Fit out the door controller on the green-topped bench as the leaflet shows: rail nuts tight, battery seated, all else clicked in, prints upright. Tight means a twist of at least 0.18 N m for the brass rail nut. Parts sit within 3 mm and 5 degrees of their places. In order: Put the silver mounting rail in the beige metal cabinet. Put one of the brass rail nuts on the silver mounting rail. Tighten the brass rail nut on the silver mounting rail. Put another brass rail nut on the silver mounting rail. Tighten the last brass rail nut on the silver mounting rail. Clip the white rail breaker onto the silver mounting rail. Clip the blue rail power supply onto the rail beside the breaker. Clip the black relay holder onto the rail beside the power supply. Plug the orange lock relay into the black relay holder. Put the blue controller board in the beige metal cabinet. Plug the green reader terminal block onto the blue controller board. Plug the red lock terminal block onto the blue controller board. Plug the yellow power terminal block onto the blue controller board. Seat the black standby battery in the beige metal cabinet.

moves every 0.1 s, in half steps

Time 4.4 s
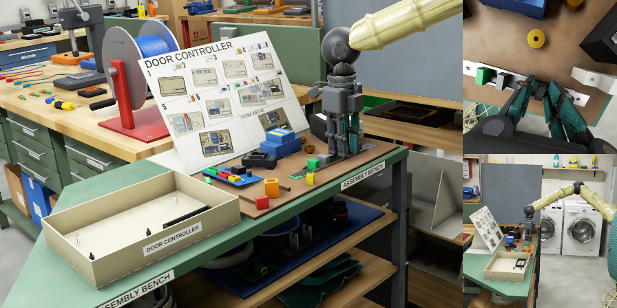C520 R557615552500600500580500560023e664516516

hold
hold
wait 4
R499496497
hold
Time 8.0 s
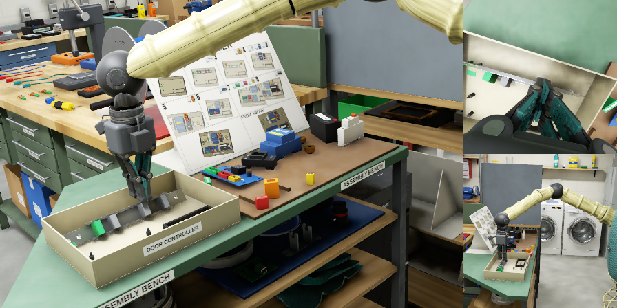C520 R446608498500600499578501562000e561514494

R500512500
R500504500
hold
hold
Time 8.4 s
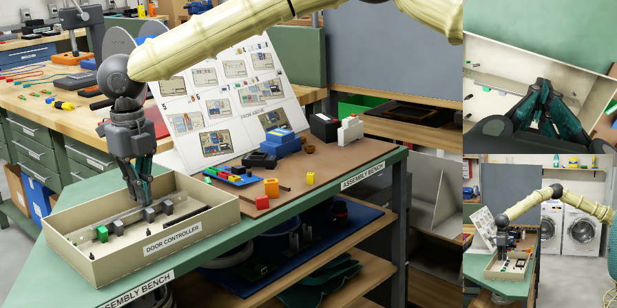C520 R446609498500600499578501562000e561515494

hold
R508472503504500505510
R522444509509500512528
R553432521518500528500
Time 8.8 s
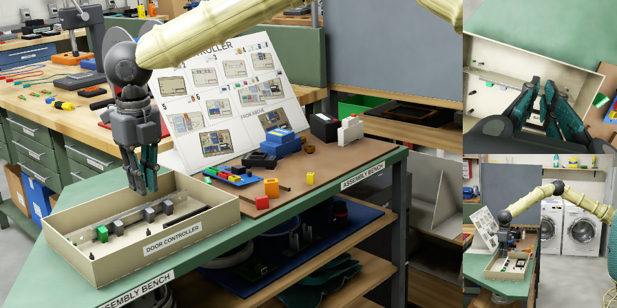C520 R450602500493600504578503562024e566509494

R580440531525500539540e636402521
R602444537524500536525e649408517
R612444539517500525538e642426510
R612446539506500506500e626452513
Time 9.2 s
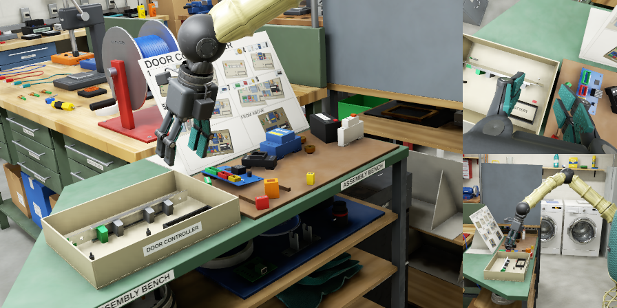C520 R472590508470594519576511564075e596490498

R614446540497500489537e611478519
R613450542485502474500
R612452539475502461523
R591468531472500461500
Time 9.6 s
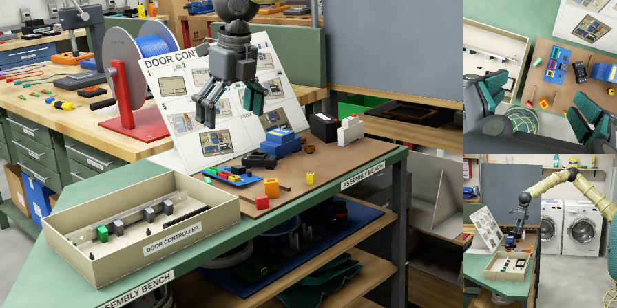C520 R496579516489599508578504562112e616487502

R563488520477500469500
R531500510487500480500
hold
R499500497
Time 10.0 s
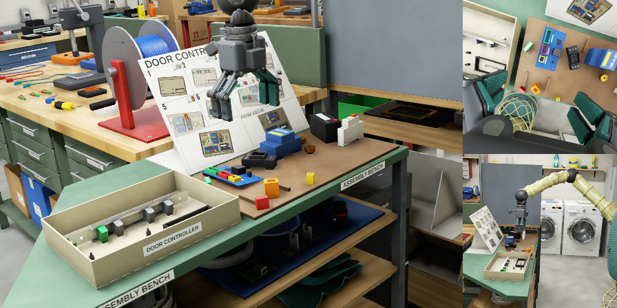C520 R502579518499600500578500562112e618489504

hold
R500500500
hold
hold
R500500500
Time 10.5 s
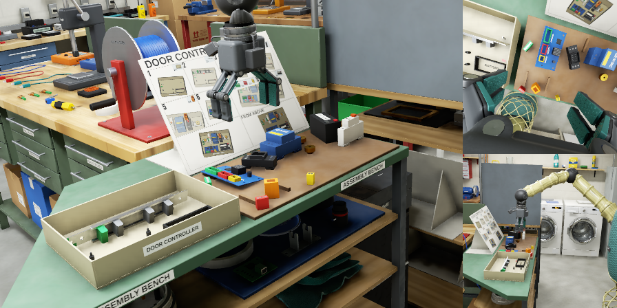C520 R502579518500600500578500562112e618489503

R499502502
hold
hold
hold
R479506480505500503489e488500497
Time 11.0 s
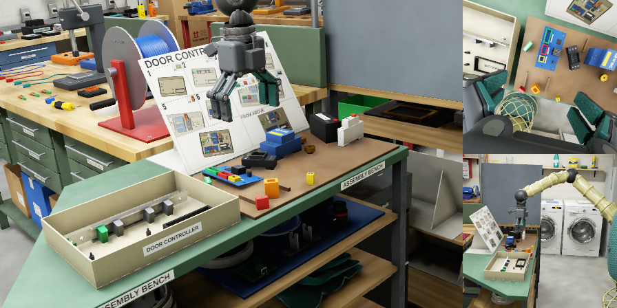C520 R502579518500600500578500562112e617490504

R457514459509500508469
R433524437514500511500
R419528422518500513469
R412532415521500515500e421472456
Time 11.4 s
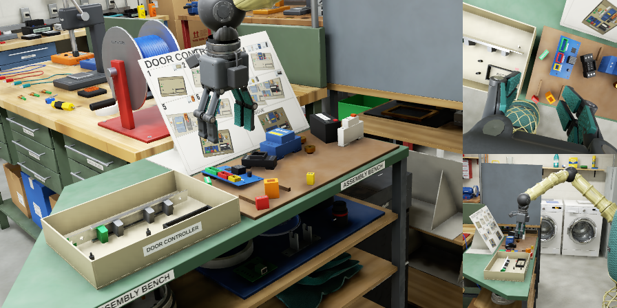C520 R489584506493599510579500562069e607486498

R412532415520498517471
R411534416520498517500
R410536418520500517476
R414548430518500516500e402490434
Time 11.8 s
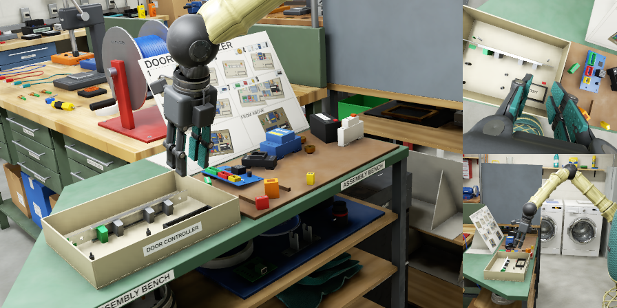C520 R473591491483596523578499562037e587480485

R425564451515500514495e408508447
R447564479510500511500e428518467
R469550500e456520487
R488528504
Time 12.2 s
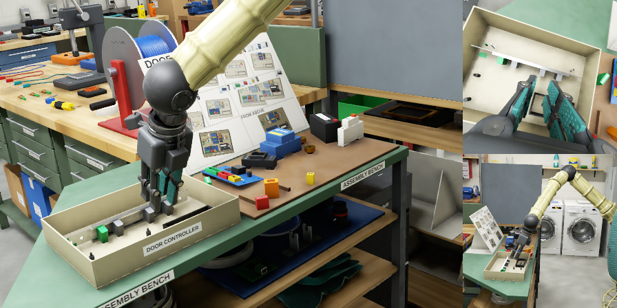C520 R458604483476592532579500562024e571484478

hold
hold
hold
hold
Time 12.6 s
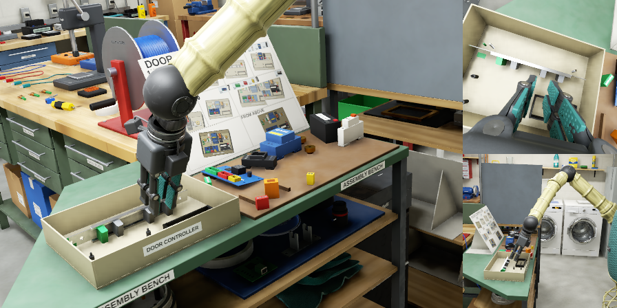C520 R458605483475592532578500562024e570484478

hold
R491524511
R482548522501498498500
R481554523
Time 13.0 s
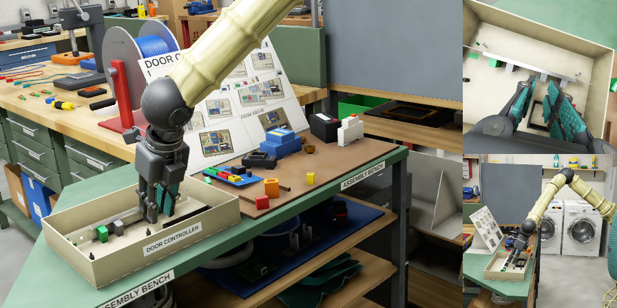C520 R455612486476592531578499563024e567488479

R486538519
R495518508
R498504503
hold
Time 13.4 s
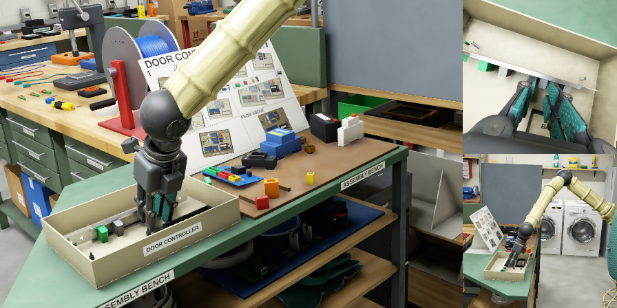C520 R454616488475592532578499563024e564491480

R500500500502500501476
hold
R501498498500500500500
hold
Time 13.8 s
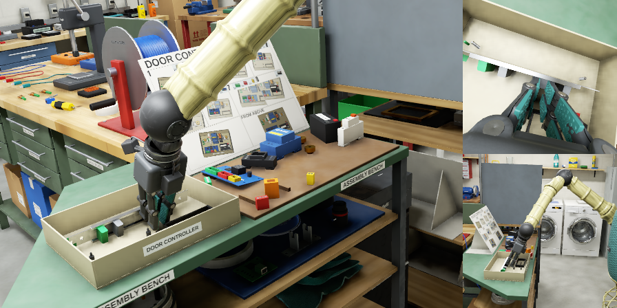C520 R454616488475591532578499563012e564491479

hold
hold
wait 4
R501492498e506500506
R502486497498500499500
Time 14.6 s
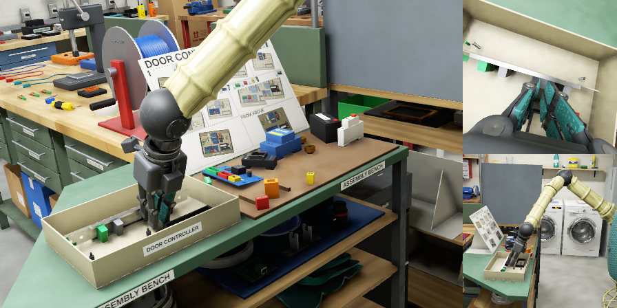C520 R454615488475592532578499563012e565491480

R502482497487500490500
R501484498477500481500
R503488499470500477500
R502490497469500478500
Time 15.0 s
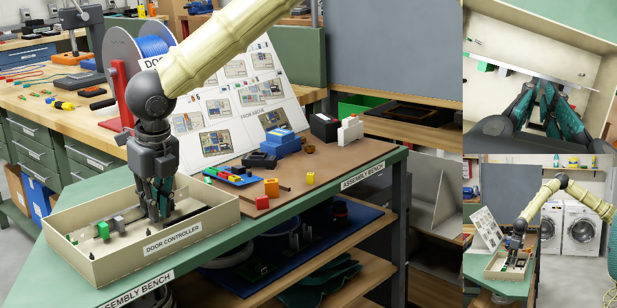C520 R455612487488598516578499563012e567497488

R501490494470500477500
R502492497470502477500e487562532
R501494498468502475500
R503496499468500475500
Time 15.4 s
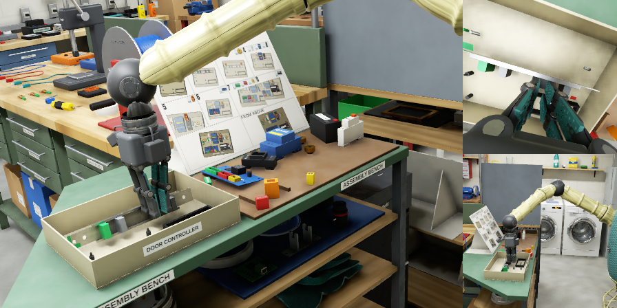C520 R455610487506600493578500562012e565510494

R502496497470500477500
R500498496470500477500
R499498497470500477500
R501498498471500475500
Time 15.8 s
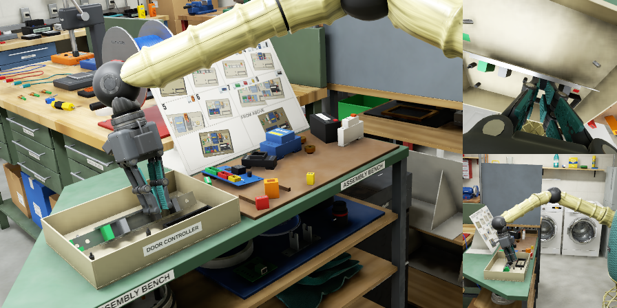C520 R455609486521594473578500562012e559522496

R501500498471500475500
R499500497470500477500
R500502500470500477500
R499504502472500478500
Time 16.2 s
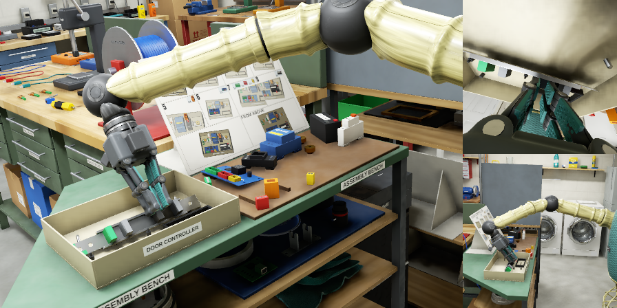C520 R455609486538579451578500562012e550535494

R499506502483500485500
R498508499494500494500
R500506500
R500506500
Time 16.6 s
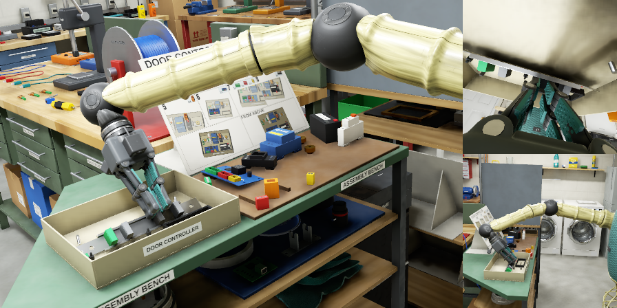C520 R455610487542574447578500562012e546542492

hold
hold
R501502498
R501502498500500500510
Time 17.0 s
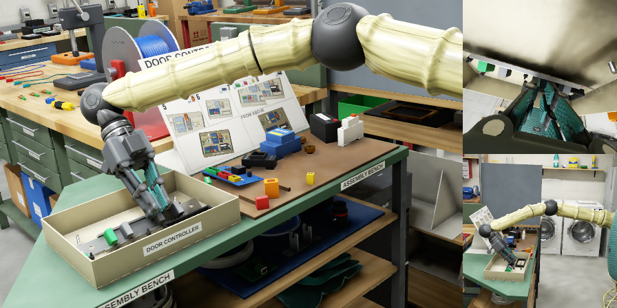C520 R455610487542574447578500562013e546542492

R501500498
R498500499502500501500
R497500501507500504500
R498502503509500508500
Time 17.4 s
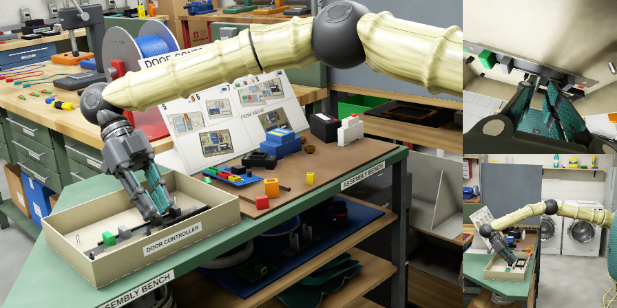C520 R455611487541576449578500562023e546541492

R497502505513500510490
R497504505516500512500
R496504502516500512500e521474511
R496506502516500512500
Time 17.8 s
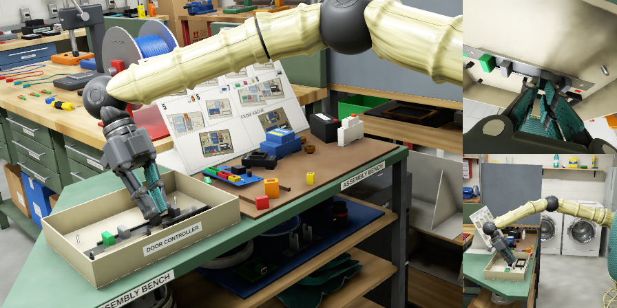C520 R454611487534584458578500562013e550535494

R497508505514500511500
R498508503513500510500
R499506502509500508500
R499504502507500507500
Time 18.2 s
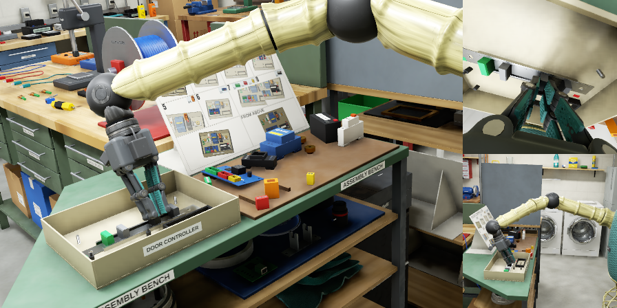C520 R454613488528590466578500563013e553531495

hold
hold
R500500500500500500511
hold
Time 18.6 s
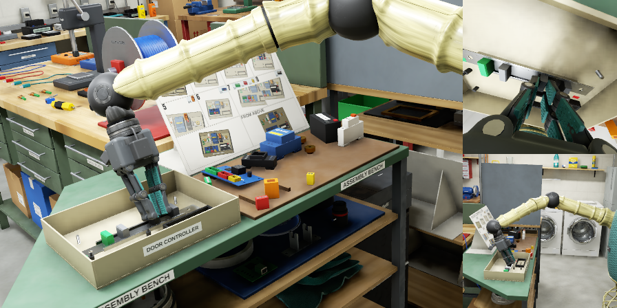C520 R454613488527590467578500562017e554530495

hold
hold
hold
R498498499505500503500
R498498499509500508500
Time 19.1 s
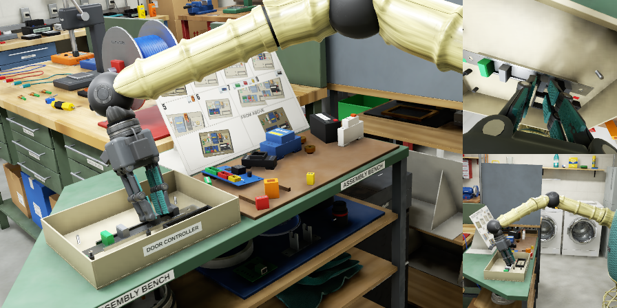C520 R453613488525592469578500563024e554529495

R500498500518500513500
R501500503523500519500
R498502503527500521500
R496504502528500522500
